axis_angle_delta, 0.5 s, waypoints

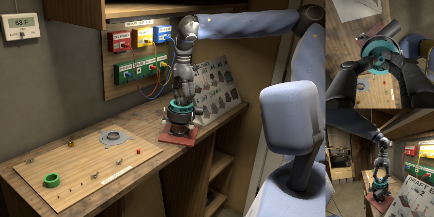R 632 -336 169, -3 1 -100, -97 26 4, 8, tips 0 -16 176, 15 14 178, -15 15 178. Base. Camera -30 583 654, 58 -70 -42, -76 -65 4

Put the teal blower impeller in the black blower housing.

position: 0.1 0.0 -2.0; gripper: 0.0; thumb: 0.0 1.0 -0.4; index: 0.0 -0.8 -0.3; middle: 0.0 -0.9 -0.3
base: 0.0 0.0 0.0
